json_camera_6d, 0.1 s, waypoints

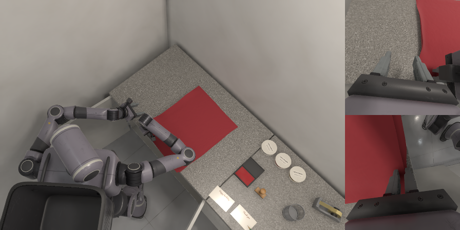R -132 105 1726, 6 37 93, -82 54 -16, 15. L -198 -34 1696, 59 -15 80, 55 79 -25, 56. Camera 2509, -1 -39 -92
{"right": {"position": [-0.132, 0.105, 1.726], "rotation": [0.563, 0.754, -0.337, -0.824, 0.542, -0.164], "gripper": 0.015}, "left": {"position": [-0.198, -0.034, 1.696], "rotation": [0.594, -0.588, -0.549, 0.552, 0.794, -0.254], "gripper": 0.056}}

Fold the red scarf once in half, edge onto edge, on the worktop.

{"right": {"position": [-0.128, 0.098, 1.711], "rotation": [0.566, 0.750, -0.341, -0.823, 0.540, -0.178], "gripper": 0.020}, "left": {"position": [-0.198, -0.034, 1.696], "rotation": [0.594, -0.588, -0.548, 0.552, 0.794, -0.254], "gripper": 0.056}}
